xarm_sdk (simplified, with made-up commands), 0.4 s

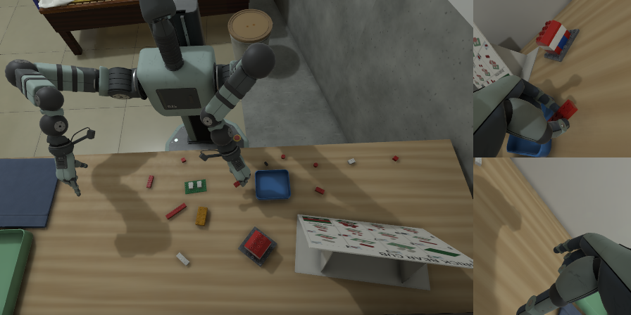R 439 -299 163, 5 0 -100, 100 0 5, 61, tips 13 -11 103, 13 89 104, 5 37 62, -9 33 55. L 419 213 50, 6 3 -100, -82 -56 -7, 5, tips 12 -27 104, 13 -52 104, 5 -37 55, -8 -35 50. Base. Camera 786 239 1037, -42 -3 -91, 2 100 -4
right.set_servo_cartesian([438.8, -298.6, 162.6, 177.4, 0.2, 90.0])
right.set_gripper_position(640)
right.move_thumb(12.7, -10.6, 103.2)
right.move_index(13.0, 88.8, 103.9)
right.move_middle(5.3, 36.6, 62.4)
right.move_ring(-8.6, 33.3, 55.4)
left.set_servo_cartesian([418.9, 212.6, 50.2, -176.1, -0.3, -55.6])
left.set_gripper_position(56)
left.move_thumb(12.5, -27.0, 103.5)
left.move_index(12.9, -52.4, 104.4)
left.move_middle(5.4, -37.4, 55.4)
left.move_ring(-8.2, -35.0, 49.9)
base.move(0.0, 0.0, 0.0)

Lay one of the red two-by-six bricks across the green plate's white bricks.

right.set_servo_cartesian([439.0, -298.9, 162.4, 177.4, 0.1, 90.1])
right.set_gripper_position(642)
right.move_thumb(12.5, -10.3, 103.3)
right.move_index(13.8, 89.0, 104.3)
right.move_middle(5.3, 36.6, 62.3)
right.move_ring(-8.6, 33.3, 55.3)
left.set_servo_cartesian([417.7, 109.1, 49.2, -176.6, -0.3, -69.4])
left.set_gripper_position(0)
left.move_thumb(12.7, -29.6, 103.2)
left.move_index(13.1, -49.6, 103.6)
base.move(-0.1, -0.1, 0.0)
